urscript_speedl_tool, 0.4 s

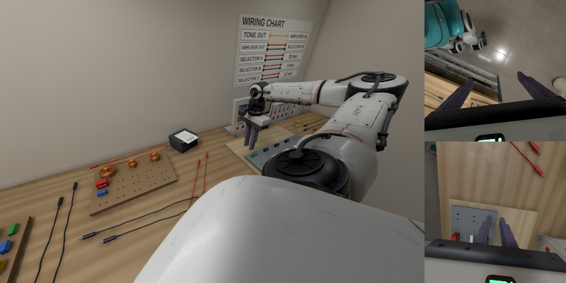R 179 408 555, 0 100 0, -49 0 87, 26. L -324 214 -299, 0 100 0, -44 0 -90, 128. Base. Head -64 35. Camera 1357, 0 57 82, 100 0 0

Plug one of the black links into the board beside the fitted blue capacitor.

speedl(in_tool([-0.209, -0.034, 0.012, 0.00, 0.00, 0.00]), a=5) # right
rq_move(204) # right
speedl(in_tool([0.000, 0.000, 0.000, 0.00, 0.00, 0.00]), a=5) # left
rq_move(0) # left
set_base([0.000, 0.000, 0.000])
set_head([0.00, 0.00])
